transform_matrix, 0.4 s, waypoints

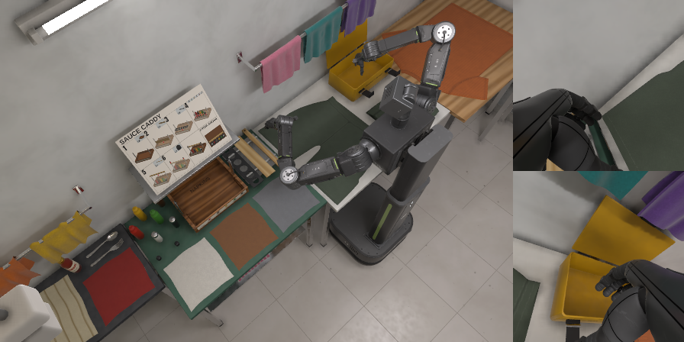R 444 -202 329, -11 7 -99, 86 -49 -13, 64, tips 13 1 105, 18 77 105, 3 78 105, -10 78 102, -23 79 90. L 570 268 123, 0 0 -100, -100 0 0, 64, tips 13 -1 105, 18 -77 105, 3 -78 105, -10 -78 102, -23 -79 90. Base. Camera -380 967 1821, 43 -24 -87, -64 -76 -10
right matrix: 0.490 0.864 -0.111 0.444 0.872 -0.486 0.065 -0.202 0.002 -0.129 -0.992 0.329; gripper: 0.064; thumb: 0.013 0.001 0.105; index: 0.018 0.077 0.105; middle: 0.003 0.078 0.105; ring: -0.010 0.078 0.102; little: -0.023 0.079 0.090
left matrix: -0.004 -1.000 -0.004 0.570 -1.000 0.004 0.001 0.268 -0.001 0.004 -1.000 0.123; gripper: 0.064; thumb: 0.013 -0.001 0.105; index: 0.018 -0.077 0.105; middle: 0.003 -0.078 0.105; ring: -0.010 -0.078 0.102; little: -0.023 -0.079 0.090
base: 0.000 0.000 0.000

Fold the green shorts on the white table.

right matrix: 0.248 0.968 -0.032 0.483 0.969 -0.248 0.017 -0.165 0.008 -0.035 -0.999 0.238; gripper: 0.041; thumb: 0.013 0.010 0.104; index: 0.018 0.069 0.106; middle: 0.003 0.069 0.105; ring: -0.010 0.069 0.102; little: -0.023 0.070 0.092
left matrix: 0.001 -1.000 -0.006 0.591 -1.000 -0.001 -0.011 0.266 0.011 0.006 -1.000 0.108; gripper: 0.041; thumb: 0.013 -0.010 0.104; index: 0.018 -0.069 0.106; middle: 0.003 -0.069 0.105; ring: -0.010 -0.069 0.102; little: -0.023 -0.070 0.092
